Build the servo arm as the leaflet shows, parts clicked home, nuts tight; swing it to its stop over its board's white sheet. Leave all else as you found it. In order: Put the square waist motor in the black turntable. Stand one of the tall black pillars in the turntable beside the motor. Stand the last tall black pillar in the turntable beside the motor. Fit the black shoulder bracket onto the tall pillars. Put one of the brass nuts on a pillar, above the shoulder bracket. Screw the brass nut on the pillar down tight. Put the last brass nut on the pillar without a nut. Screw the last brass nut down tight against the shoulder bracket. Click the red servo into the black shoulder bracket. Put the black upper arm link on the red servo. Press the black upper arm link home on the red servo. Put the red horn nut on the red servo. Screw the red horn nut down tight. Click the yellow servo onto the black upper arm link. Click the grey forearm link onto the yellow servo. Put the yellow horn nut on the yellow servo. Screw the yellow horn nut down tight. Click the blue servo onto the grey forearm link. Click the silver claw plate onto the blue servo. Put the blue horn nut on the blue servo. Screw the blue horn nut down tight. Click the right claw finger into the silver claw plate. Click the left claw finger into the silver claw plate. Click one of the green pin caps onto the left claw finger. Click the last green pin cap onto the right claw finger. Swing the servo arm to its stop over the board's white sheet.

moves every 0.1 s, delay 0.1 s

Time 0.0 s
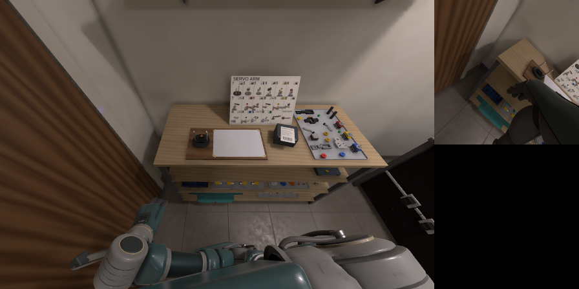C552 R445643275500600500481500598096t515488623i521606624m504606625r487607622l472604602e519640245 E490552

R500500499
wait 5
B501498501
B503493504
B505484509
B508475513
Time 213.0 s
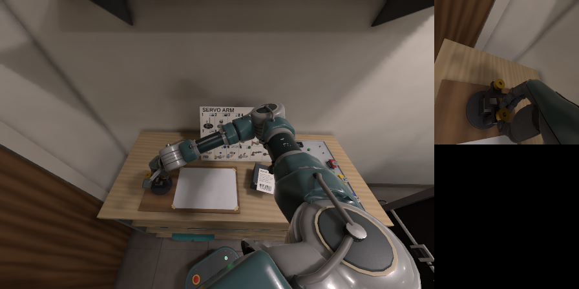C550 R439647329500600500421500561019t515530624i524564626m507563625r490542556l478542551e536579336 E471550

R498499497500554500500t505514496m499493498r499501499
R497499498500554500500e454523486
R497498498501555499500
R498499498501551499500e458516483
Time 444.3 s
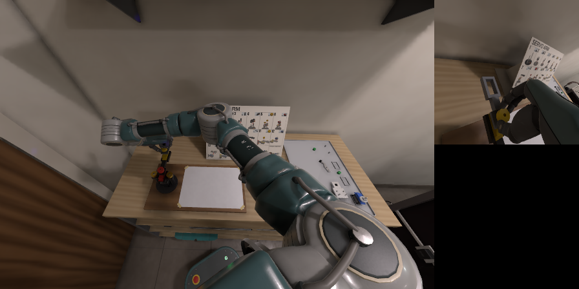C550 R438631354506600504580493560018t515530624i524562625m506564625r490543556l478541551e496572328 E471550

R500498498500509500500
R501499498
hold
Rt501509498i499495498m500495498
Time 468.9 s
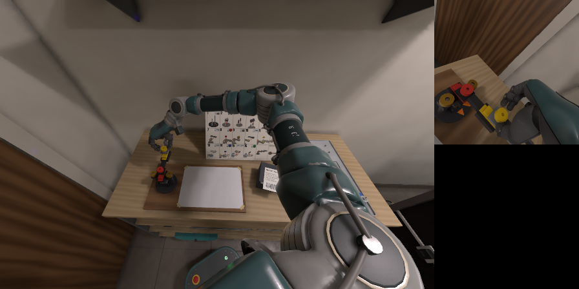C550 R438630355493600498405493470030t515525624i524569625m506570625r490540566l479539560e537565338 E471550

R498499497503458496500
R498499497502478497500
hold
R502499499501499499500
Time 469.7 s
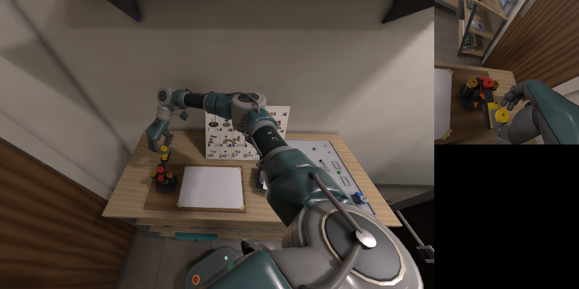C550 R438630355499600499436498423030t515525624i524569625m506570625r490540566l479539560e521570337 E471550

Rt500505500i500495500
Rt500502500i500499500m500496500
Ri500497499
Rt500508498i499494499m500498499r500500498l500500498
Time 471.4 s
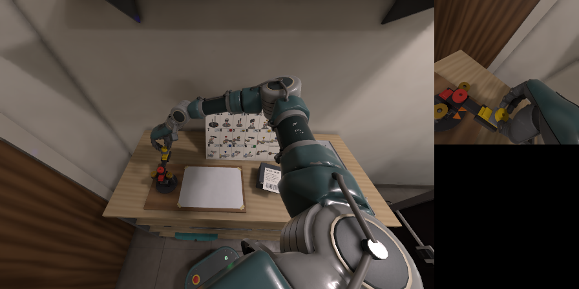C550 R438631355492600501400492505018t514530624i524564626m506562625r490541557l478541552e541559338 E471550

R500501497500522499500t504513497r500502499e497491500
R500501497500523499500
R500501497500524500500
R499501497501525500500
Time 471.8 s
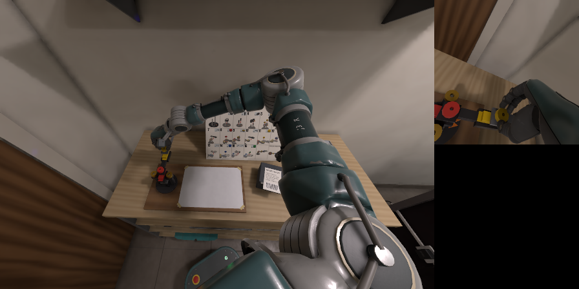C550 R438630355493600503408492539018t514530624i524564626m506562625r490542556l478541551e541554338 E471550

R499501497501528500500
R499501497500530500500
R498501497500532500500e481509501
R498501497501535499500
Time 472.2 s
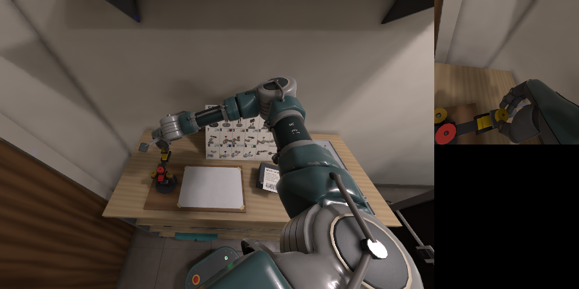C550 R438630355494600506432492573018t514530624i524564626m506562625r490543556l478541551e538560338 E471550

R498500498501539499500
R498500498500542499500e461511497
R498501498500544499500t505514496i498489496m500494498l500500499
R498501498500545499500e454505492
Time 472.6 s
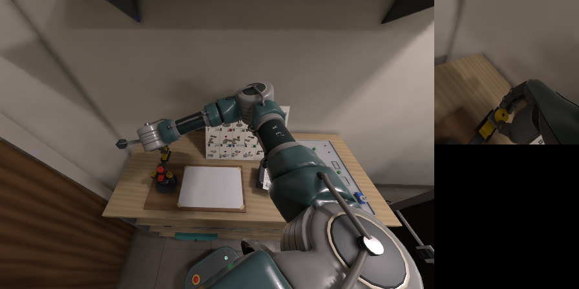C550 R438630355498600508484492598018t514530624i524563626m506562625r490543556l478541551e525563338 E471550

R498500498500547499500
R497500499501547499500e455510486
R497500499501547499500
R498500499500547499500e458503482
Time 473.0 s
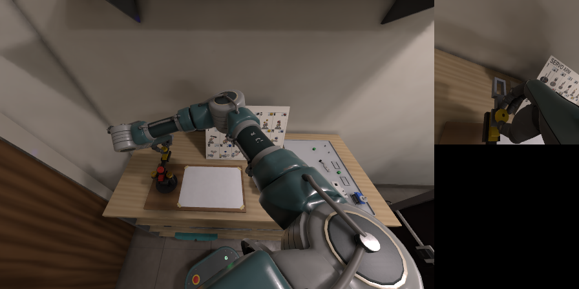C550 R438631355504600507558492581018t513529624i524563625m506561625r490543556l478541551e502568332 E471550

R498500499499548499500t507515496i498491497e459497480
R498500499500541499500e465496481
R499500499500522500500
R499500499500507500500
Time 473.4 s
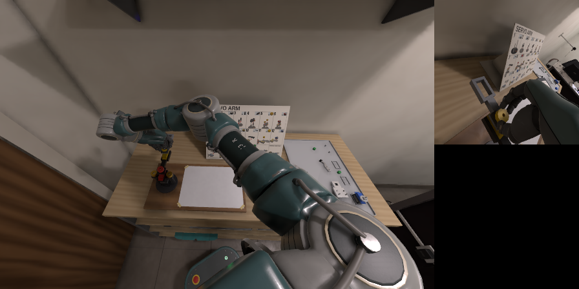C550 R438630355507600504591492541018t514530624i524563625m506562625r490543556l478541551e490566327 E471550

R500500499
hold
Rt504509498i499494499m500497499
R499499499500499500500t501501500i500499500m500499500
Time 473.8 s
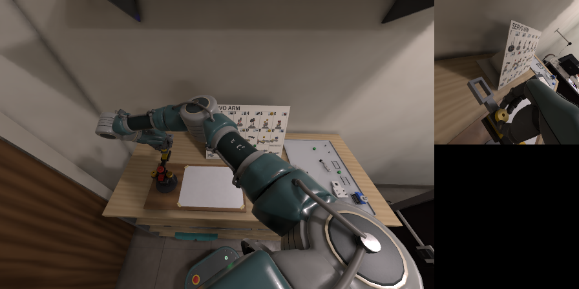C550 R438630355507600504592492538018t514530624i524563625m506562625r490543556l478541551e489566326 E471550

R498498499500495500500t500499500i500501500m500501500
R499498499499487499500t500498500i500501500m500501500
R499498499499476499500t500498500i500502500m500502500
R500497498500462500500t500498500i500502500m500502500e526484515
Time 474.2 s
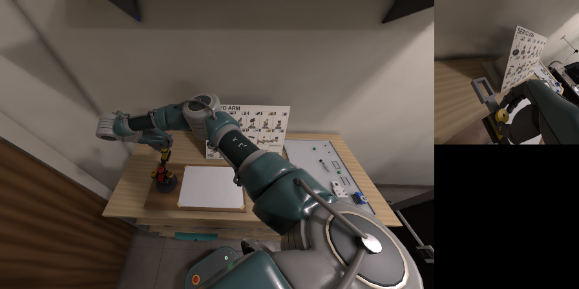C550 R438630355507600504586492551022t514527624i524565626m506564625r490543556l478541551e491565327 E471550

R501497497500451500500t500497500i500504500m500503500
R502499497499447499500m500503499e540480517
R502500498499447500500t501498500r500498503l500499501
R501500498500447500500r500498506l501498505e548484513
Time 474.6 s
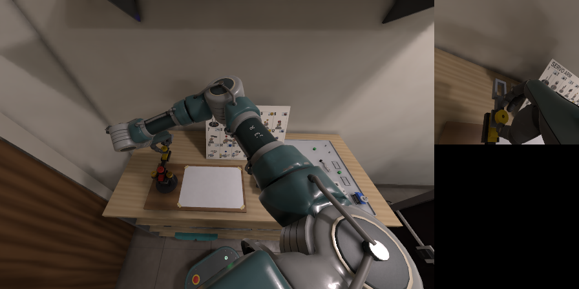C550 R438629355503600508530492595029t514525624i524569626m506567625r490543556l478541551e505558333 E471550

R501500498500447500500m501501500r500499505l501499504
R501499498499447500500r500499503l501499506e550489507
R501500499499448500500r500500502
R501500499500449500500r500500502l500499504e537489500
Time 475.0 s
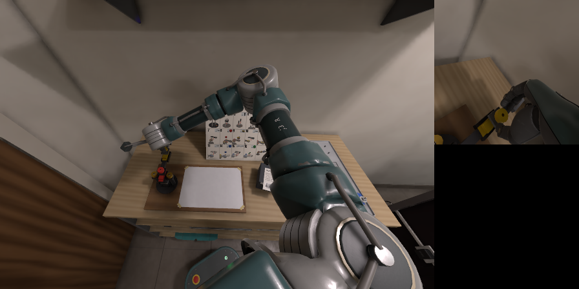C550 R438631355497600507444492583030t515524624i524569626m507569625r490540562l479539557e530553338 E471550

R501501500499453500500r500500502l500500502
R500498501499463501500r500500502l500500502
R499497501499471502500r500500502
R500499501500476501500r500500502
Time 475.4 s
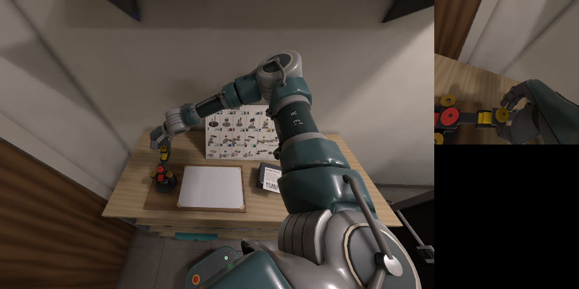C550 R438629354494600503407493537030t515524624i524569626m507569625r490541564l478539560e536544337 E471550

R499498502501481501500e498497500
R498499500501483500500
R499500499500480500500e515542505
R500500499500476500500
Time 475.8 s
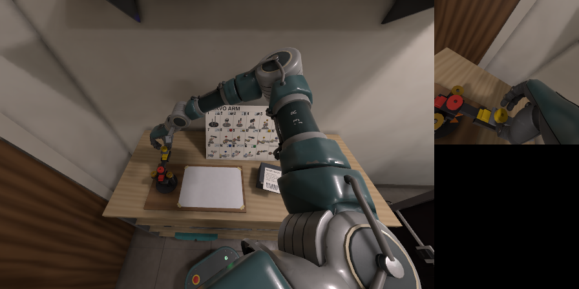C550 R438630355493600502401493513030t515524624i524569626m507569625r490541566l478539560e536545338 E471550

R501501500500471500500e506549500
R499501498500464500500
R499502498500457499500
R497500498502451497500
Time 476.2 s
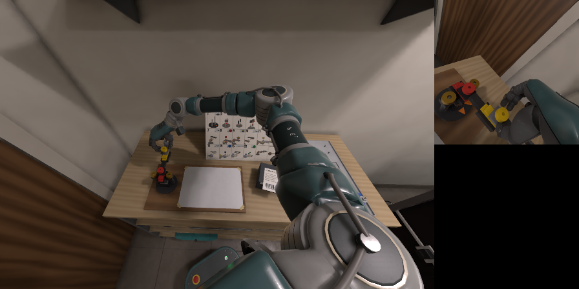C550 R438631355493600498406493466030t515524624i524569626m507569625r490541566l478539560e538565338 E471550

R497500498503455496500
R498499497502473497500
hold
hold
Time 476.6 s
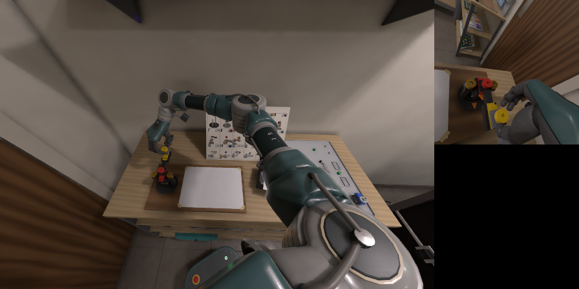C550 R438631354498600497435497424031t515524624i524569626m507569625r490541566l478539560e522571336 E471550

hold
hold
Rt500501500i500497499
Rt500507500i500493499m500494500
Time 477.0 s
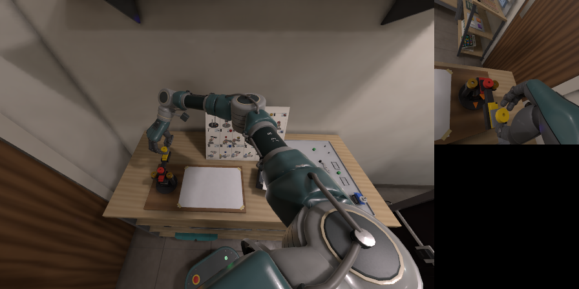C550 R438631355498600498435497424030t515524624i524569626m507569625r490541566l478539560e521571336 E471550

Rt500510500m500490500
Rt500505500m500496500
Rt500501500i499500500m499500500
Rt501506498i499498499m499498498r500500499l500500499
Rt501512497i499495499m499495498r500500497l501500497
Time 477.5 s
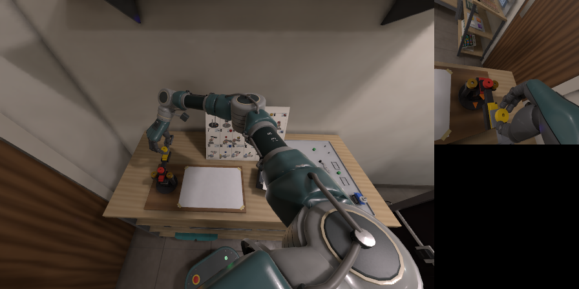C550 R438631355498600498435498424022t515528625i524565625m506565625r490541566l478539560e521570336 E471550

Rt501514495i499493498m500494497
Rt501513496r500500497
R500500499500509501500t501513496i499492498m500493498r500500497l501500497e510496502
R500500499498521502500
R501500499498527503500i499493498r500500497
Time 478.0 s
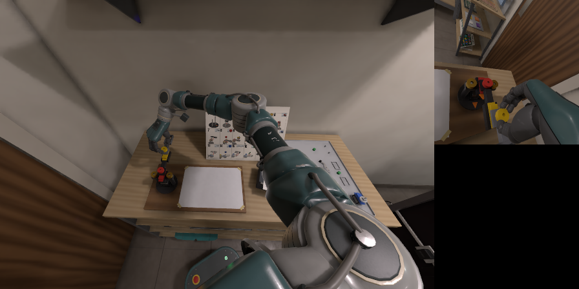C550 R438631355498600498432497427019t515530624i524563625m506564624r490540562l479539557e523569337 E471550

R500500499499527503500r500500497l500500498
R500500498499525502500
R500500498500523501500r500501497l500500498
R500500498500522501500e514488501
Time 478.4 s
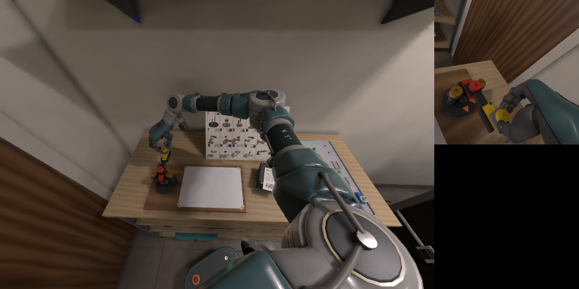C550 R438631355494600497409493459019t514530624i524563625m506564625r490540559l479539554e535568338 E471550

R500500498500521501500
R500500499500520500500m500493497r499501499l500501499
R500500499500519500500
R500500499501519500500
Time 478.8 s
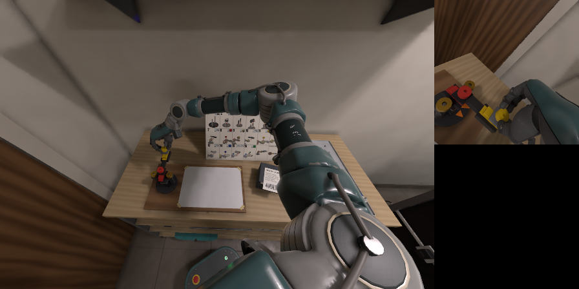C550 R438631355493600500400493494019t514530624i524563625m506564625r490541557l479540552e540560338 E471550

R500500499501519500500r500502499l500501499e494473500
R500500498500519500500
R500501498499520500500
R500501498499520500500
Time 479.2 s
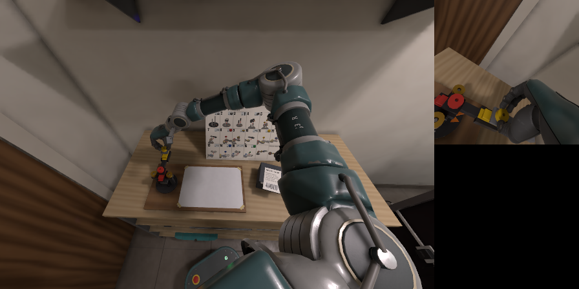C550 R438631355493600503402492518019t515530624i524563625m506564625r490543556l478541551e538550338 E471550

R500501498500520500500
R500501498501521500500
R500500498500522500500
R499500498500524500500e493510501
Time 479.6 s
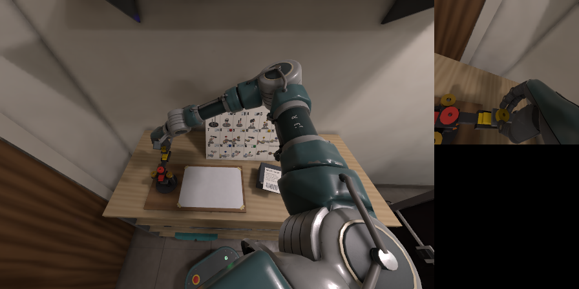C550 R438631355493600505412492547019t514530624i524563625m506564625r490543556l478541551e538551338 E471550

R499500498501525500500
R499500498501526500500
R499500499500528500500e480508501
R499500499500531500500
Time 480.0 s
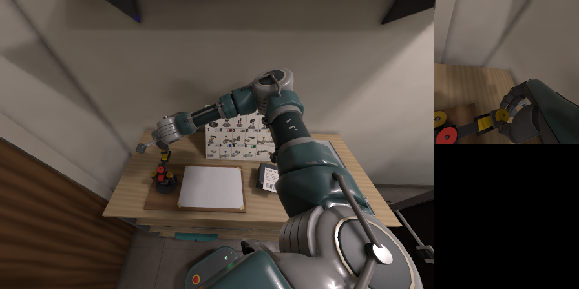C550 R438631355495600507435491576019t514530624i524563625m506564625r490543556l478541551e534556339 E471550

R499500499500533500500e470506499
R499500499500534500500
R499500499501536499500
R498500499500538499500e462507493
